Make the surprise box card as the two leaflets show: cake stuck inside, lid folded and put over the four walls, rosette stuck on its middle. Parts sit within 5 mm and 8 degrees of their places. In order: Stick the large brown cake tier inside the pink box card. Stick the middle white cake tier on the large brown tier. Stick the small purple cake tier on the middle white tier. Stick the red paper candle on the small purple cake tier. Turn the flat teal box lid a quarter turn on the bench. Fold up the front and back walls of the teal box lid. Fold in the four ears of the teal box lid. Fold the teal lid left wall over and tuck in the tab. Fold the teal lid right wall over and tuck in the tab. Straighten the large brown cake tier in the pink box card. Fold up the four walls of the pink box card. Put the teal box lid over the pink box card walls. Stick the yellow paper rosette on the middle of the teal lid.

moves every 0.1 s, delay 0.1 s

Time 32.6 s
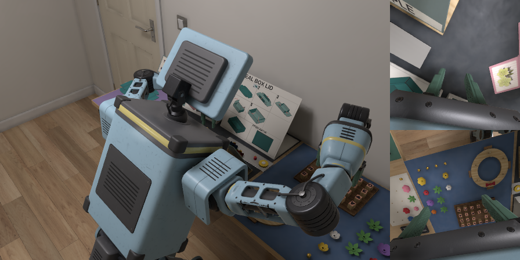C538 R605698440501600501435500576110e563662378 L515760586500600500410500544042e441708608

L539499464500489499500
L538500463500489499500e546499482
L538500462500488500500e546498479
L538500463500488500500e543499477
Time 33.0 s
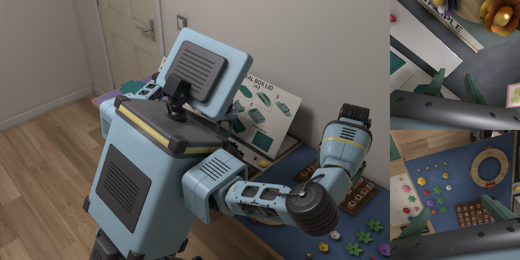C538 R605698440501600501435500576110e563661377 L532760571500600500404500529042e462709602

L537501462500489500500
L537499463500489499500
L537499463500489499500
L537500463500489499500
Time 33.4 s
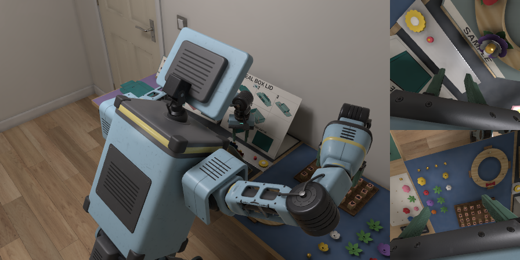C538 R605698440501600501435500576110e563661377 L549760555499600500401499512042e481709591

L532504468500491499500
L521511479500494499500
L511512489500497499500
L504507496
